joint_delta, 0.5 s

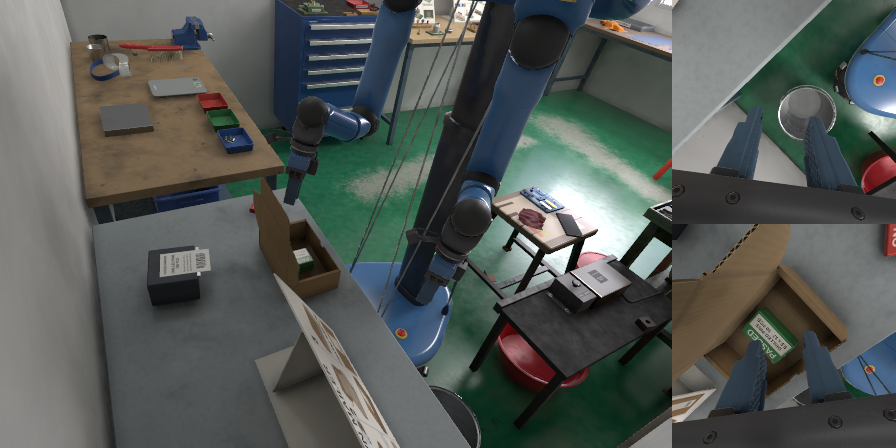R joints -23 13 107 -1 -104 -113, 518 -31 980, 27 9 -96, -66 -71 -25, 36. L joints 30 -4 119 8 -108 92, 386 359 923, 15 -6 -99, -86 -49 -10, 40. Torso joints 747. Base. Camera 975 703 1621, -50 -59 -64, -81 57 11

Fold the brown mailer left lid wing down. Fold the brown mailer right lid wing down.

R618519511642458695500 L433557456537497119496 B500500500
